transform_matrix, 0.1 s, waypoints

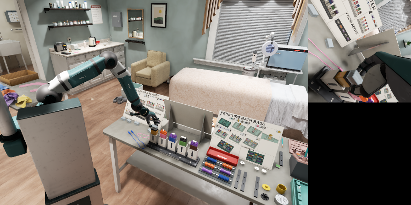R 66 -597 184, -33 -16 -93, 46 -89 -1, 38, tips 15 20 124, 21 73 125, 4 73 125. Base. Camera -899 -54 958, 77 -43 -46, -49 -87 1
matrix: 0.825 0.459 -0.329 0.066 0.430 -0.888 -0.159 -0.597 -0.366 -0.010 -0.931 0.184; gripper: 0.038; thumb: 0.015 0.020 0.124; index: 0.021 0.073 0.125; middle: 0.004 0.073 0.125
base: 0.000 0.000 0.000

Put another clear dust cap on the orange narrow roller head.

matrix: 0.821 0.462 -0.336 0.068 0.432 -0.887 -0.164 -0.602 -0.373 -0.010 -0.928 0.202; gripper: 0.047; thumb: 0.015 0.015 0.124; index: 0.021 0.077 0.125; middle: 0.004 0.078 0.125
base: 0.000 0.000 -0.001
